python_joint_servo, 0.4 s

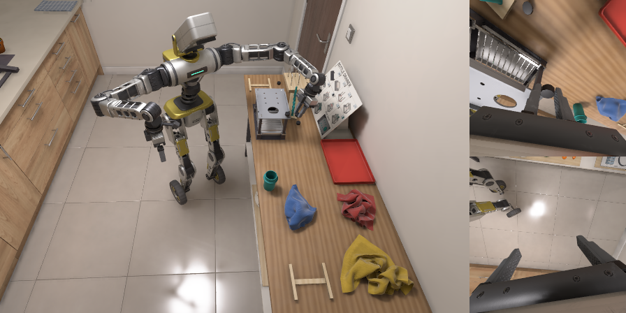R joints 111 68 -92 97 -80 106 -47, 420 -371 282, 0 0 -100, 97 -23 0, 110. L joints 103 56 -106 63 118 -90 -94, 508 377 194, -5 -33 -94, 99 -16 0, 26. Torso joints 466. Base. Camera 1291 -622 1238, -52 39 -76, 57 82 3
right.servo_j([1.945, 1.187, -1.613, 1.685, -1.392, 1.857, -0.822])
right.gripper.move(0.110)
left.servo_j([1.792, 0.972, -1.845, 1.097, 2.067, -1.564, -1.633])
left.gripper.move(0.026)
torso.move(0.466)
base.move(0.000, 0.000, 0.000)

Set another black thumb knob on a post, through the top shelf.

right.servo_j([1.946, 1.185, -1.612, 1.683, -1.392, 1.858, -0.821])
left.servo_j([1.895, 1.041, -1.788, 1.406, 2.072, -1.614, -1.419])
left.gripper.move(0.016)
